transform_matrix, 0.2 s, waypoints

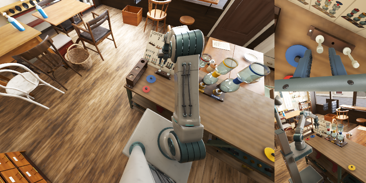R 601 300 912, 1 0 -100, 50 -86 1, 31. Base. Camera -23 183 1521, 39 23 -89, 52 -86 0
matrix: 0.864 0.504 0.009 0.601 0.504 -0.864 -0.001 0.300 0.008 0.006 -1.000 0.912; gripper: 0.031
base: 0.000 0.000 0.000

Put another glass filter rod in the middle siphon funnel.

matrix: 0.864 0.504 0.008 0.599 0.504 -0.864 -0.002 0.300 0.006 0.005 -1.000 0.888
